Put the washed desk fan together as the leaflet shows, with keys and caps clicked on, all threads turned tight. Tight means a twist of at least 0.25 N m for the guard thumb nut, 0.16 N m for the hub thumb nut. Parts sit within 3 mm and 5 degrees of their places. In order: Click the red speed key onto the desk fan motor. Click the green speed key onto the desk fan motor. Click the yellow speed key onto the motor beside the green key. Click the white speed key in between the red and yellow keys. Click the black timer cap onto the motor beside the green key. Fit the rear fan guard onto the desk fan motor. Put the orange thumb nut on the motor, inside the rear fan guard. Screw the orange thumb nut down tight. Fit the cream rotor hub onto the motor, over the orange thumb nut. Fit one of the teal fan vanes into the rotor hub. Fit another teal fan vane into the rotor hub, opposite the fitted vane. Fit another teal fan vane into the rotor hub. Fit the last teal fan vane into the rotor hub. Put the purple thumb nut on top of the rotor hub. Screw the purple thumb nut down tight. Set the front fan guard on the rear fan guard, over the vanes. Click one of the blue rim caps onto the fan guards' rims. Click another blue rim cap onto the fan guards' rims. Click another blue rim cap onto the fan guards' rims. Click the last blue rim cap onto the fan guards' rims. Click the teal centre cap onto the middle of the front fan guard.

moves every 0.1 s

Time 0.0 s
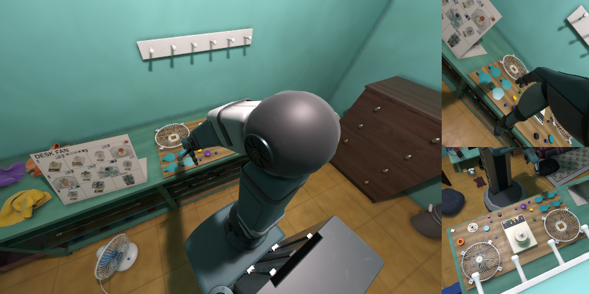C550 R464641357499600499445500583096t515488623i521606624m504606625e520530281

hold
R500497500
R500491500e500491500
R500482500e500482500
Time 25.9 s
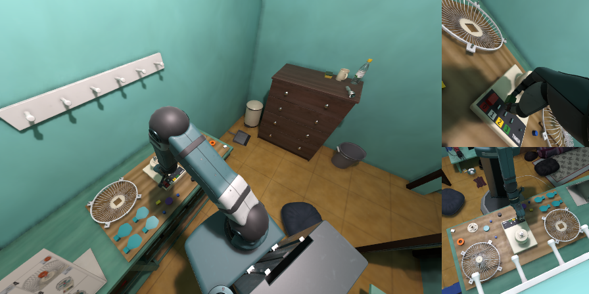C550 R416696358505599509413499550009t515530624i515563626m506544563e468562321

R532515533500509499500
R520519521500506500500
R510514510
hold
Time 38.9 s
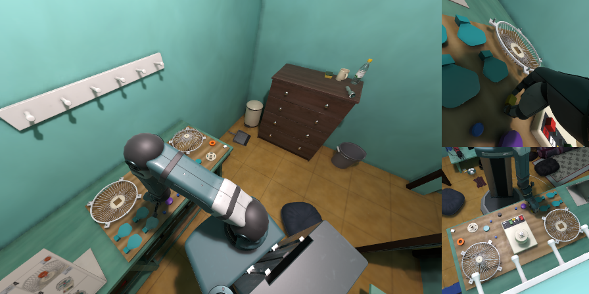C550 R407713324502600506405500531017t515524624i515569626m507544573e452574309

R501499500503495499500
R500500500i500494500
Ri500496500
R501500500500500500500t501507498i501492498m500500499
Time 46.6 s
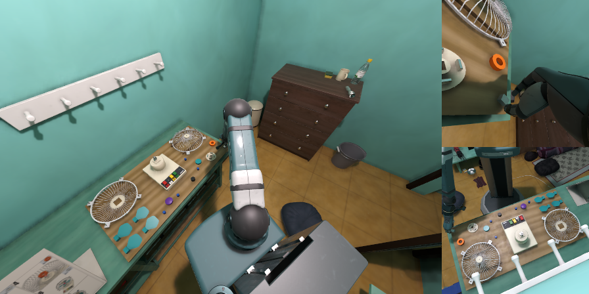C550 R507708431522597510461500592013t515527624i515567625m506544574e514580357

R499517501t500505500i500496500
R500510500
R500503500i500496500
Rt500504500i500495500
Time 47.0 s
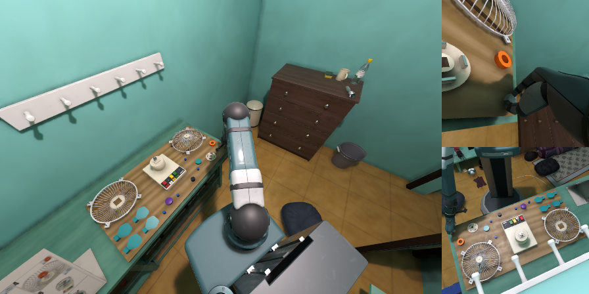C550 R507713431522597509462500592007t515531624i515563625m506544574e514584359

Rt500504500
Rt500500499i500499500
R499500499501499499500t500501499i500499499m500500499
R495501497503492495500m500500498
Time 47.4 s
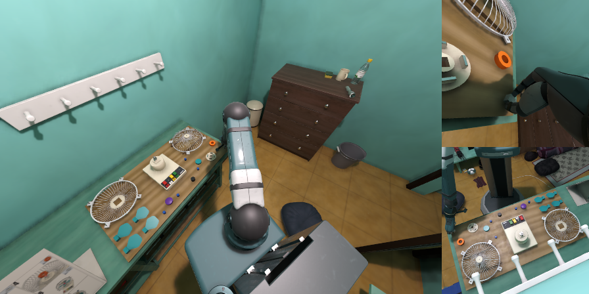C550 R507712431522597509461500592007t515531624i515562626m506544574e514583359

R491501495505485490500t500503500i500497499
R489501493508480486500m500500498
R488502492511478483500
R489503492514478482500
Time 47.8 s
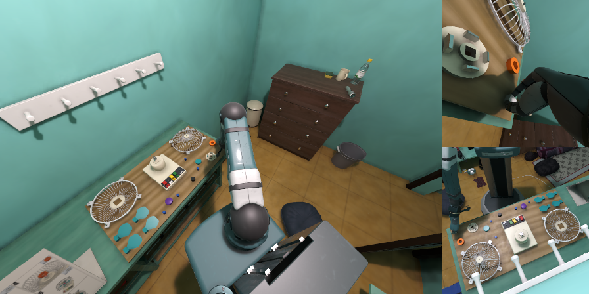C550 R503712430535590528438499579006t515532624i515562625m506544572e510584358

R490503492516479483500
R493503494515483485500
R496503496513488488500t501502500i500499500
R499502498509493493500t500501500
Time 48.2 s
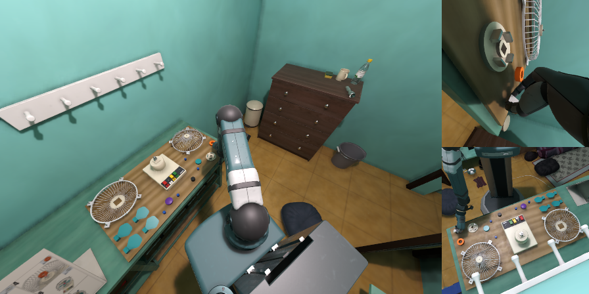C550 R501713428542572554421500561007t514531625i515561625m507544572e507587359

R499501499t500499500i500501500
Rt500497500i500503500
Rt500495500i500506500
Rt501493500i500507500m500500501
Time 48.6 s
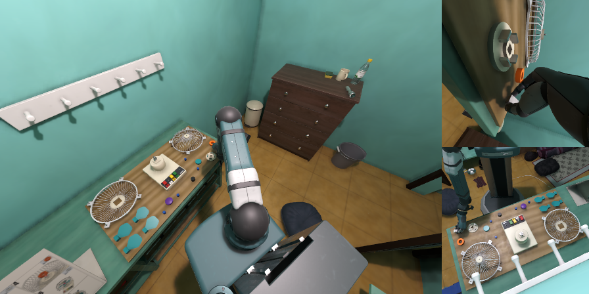C550 R500713428543569558419500559011t514529625i515564625m507544572e507589360

Rt501495500m500500502
hold
hold
Rm500500501
R501499500
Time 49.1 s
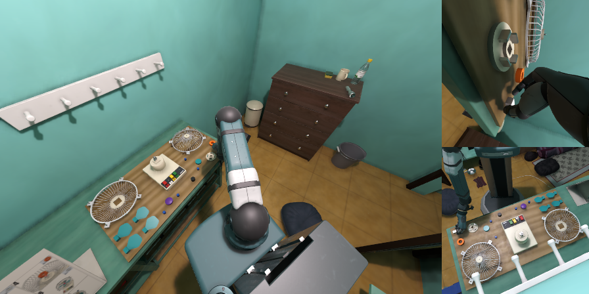C550 R500713428543569558420500559018t515524625i515569625m507544574e507589360

R501494500500501501500
R501489500499502503500t500501500
R501489499498508510500
R503493498497514519500
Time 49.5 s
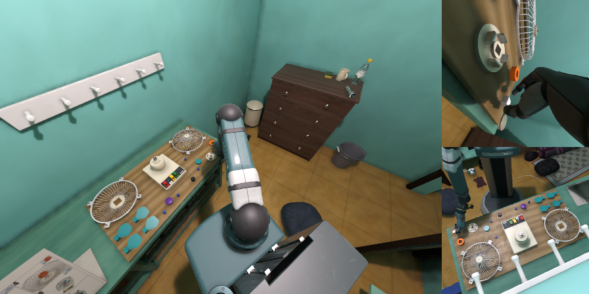C550 R501710428540575553425493566017t515524625i515569625m507544574e508585359

R504496498496520526500
R505497499496523530500
R505497498496524532500
R505498498496525532500
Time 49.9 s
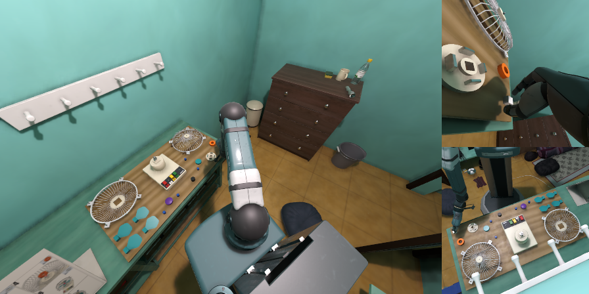C550 R502709426518591538458472586017t515525625i515569625m507544574e511583358

R505498498496525532500
R506498498496525532500
R506499497497525532500
R506499496498525533500
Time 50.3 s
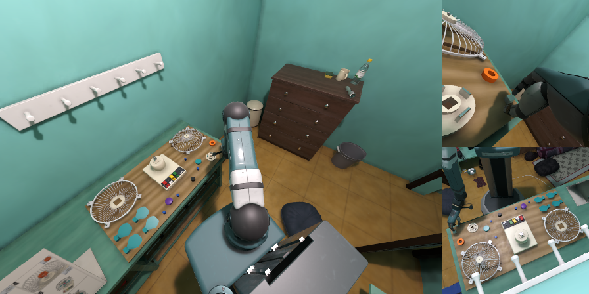C550 R503708425486594532506469595017t515525625i515569625m507544574e514583359

R506500496498525533500
R506500496498525533500
R506501495498524532500
R506501495498523531500
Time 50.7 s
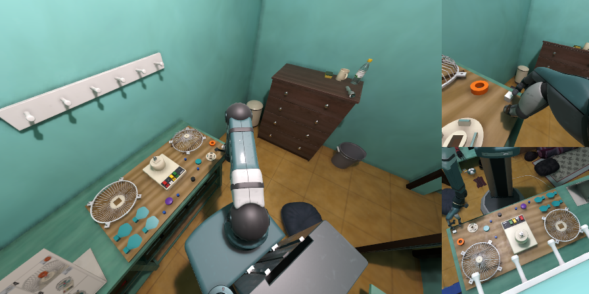C550 R504708423457581539550486586017t515525625i515569625m507544574e516585359

R505500496499519525500
R504500496499513518500
R502500497499507510500
hold
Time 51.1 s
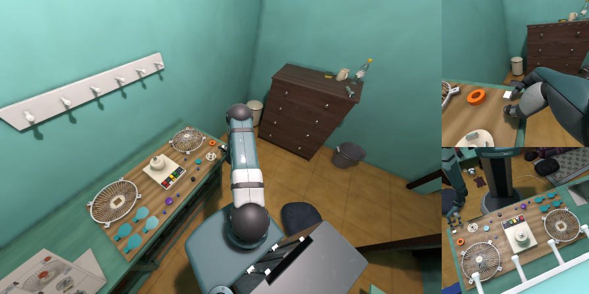C550 R505708422446571546565500576017t515525625i515569625m507544574e517586360

hold
hold
R502498512498498497500
R502497522495496494500
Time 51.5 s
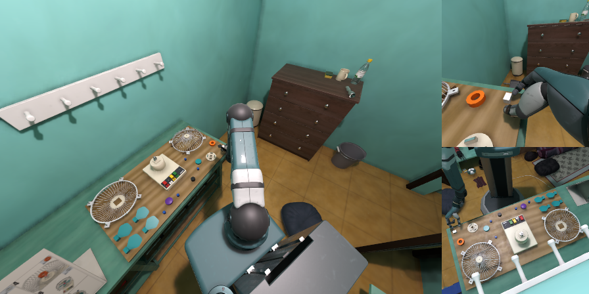C550 R505707424447572544564500577017t515525625i515569625m507544574e517585360

R501503522494495493500
R499509517495495494500
R497513510
R497512505499498499500t500506500i500495500
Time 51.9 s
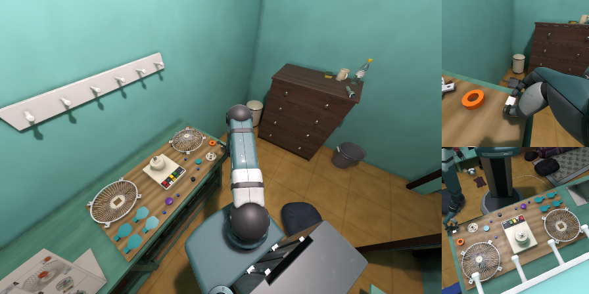C550 R504712431450579536559500581017t515525625i515569625m507544574e517587360

R499508502
R500503500t500506500
Ri500495500
Rt500502499i500498499m500500499
R500500500500500500500m500500498
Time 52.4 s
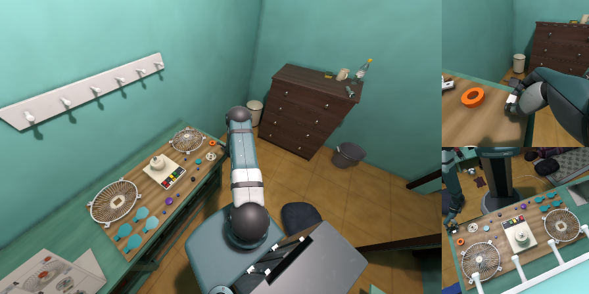C550 R504713431451579536559500581011t515529625i515565626m507544574e517589361

R500500500500499499500t500502499
R497499500497495494500
R495498501493490489500
R493498501491485485500
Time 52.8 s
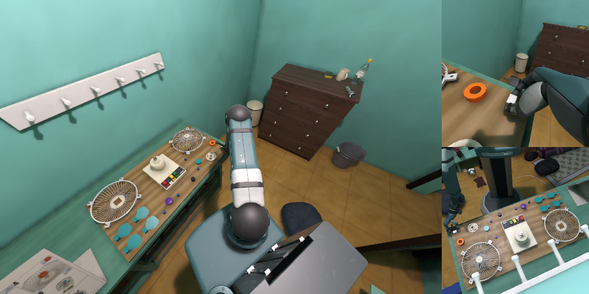C550 R503713431455584529553499585011t515529624i515566625m507544572e516587360

R492498501491482483500
R493499500492480482500
R493499501493478482500
R493499501495477482500
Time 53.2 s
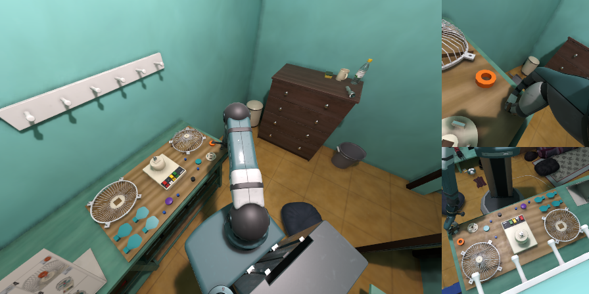C550 R501713431476597506522499597011t515529624i515566625m507544572e514584359

R494499500496477482500
R495499500498477483500
R495499500500477484500
R496500499501480486500
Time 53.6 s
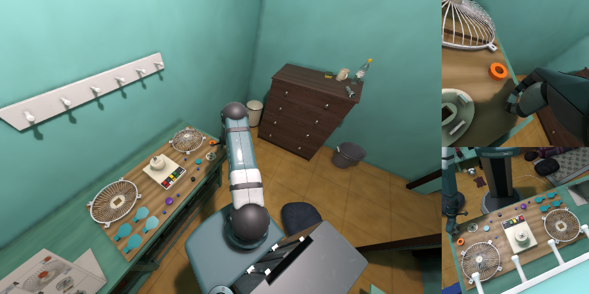C550 R500712430499600500489500599011t515529624i515566625m507544572e512583359

R497500499501484489500m500500499
R499500500501491494500t500501500i500499500
Rt500499500i500501500m500500501
Rt500497500i500503500m500500501
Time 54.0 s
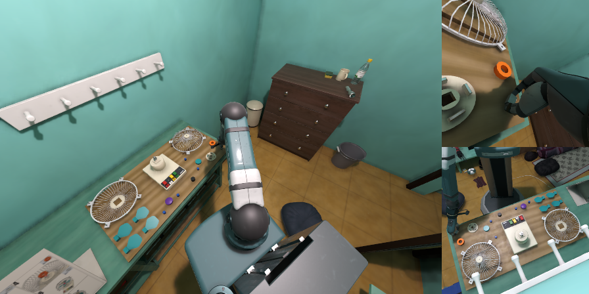C550 R500712430507600502478500598012t515529625i515566625m507544572e511583358

R500500500500500500500t500497500i500503500
hold
Rt500497500
Rm500500501
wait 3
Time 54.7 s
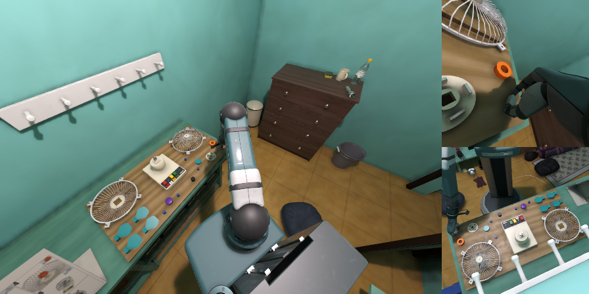C550 R500712430507600502478500598017t515524625i515569625m507544573e511583358

R500500500501496497500
R501500499501492494500m499500501
R501500499501491493500
R501500500502492494500
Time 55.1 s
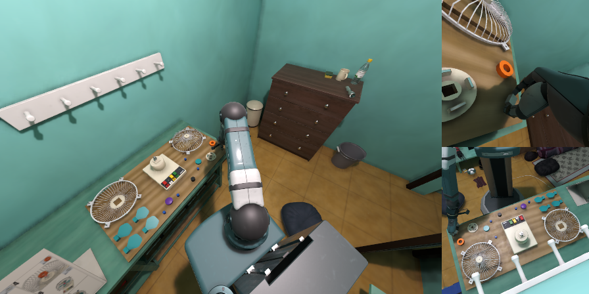C550 R500712430513599504470500595017t515524625i515569625m506544574e511583358

hold
hold
hold
Rt500506500i499496500
hold
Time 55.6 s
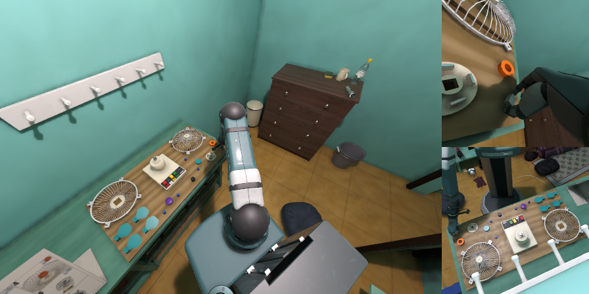C550 R500712430516599506466500594016t515525625i515569625m506544574e511583358

Ri500496500
Rt500505500i500495500
Rt500502499i500498499
Rm500500499
